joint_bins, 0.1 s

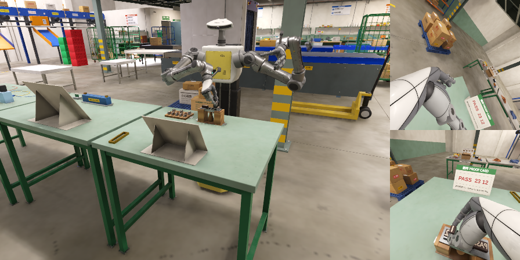R joints 70 17 -49 88 -136 79 -95, 609 187 138, -9 48 -88, 99 -2 -11, 11, tips 15 31 134, 16 69 135, 7 48 68, -11 46 61. L joints -2 63 56 126 -105 86 -64, 461 457 387, 78 -59 -21, -47 -77 42, 104, tips 9 10 133, 25 -112 135, 6 -113 135, -11 -113 131. Torso joints 706. Base. Camera 1902 718 540, -82 -43 -39, -46 89 -2

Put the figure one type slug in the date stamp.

127 128 127 128 127 126 128 0 128 128 128 128 128 128 128 128 128 128 128 128 128 128 128 128 128 128 128 255 128 128 128 128 128 128 128 128 128 128 128 128 128 128 128 128
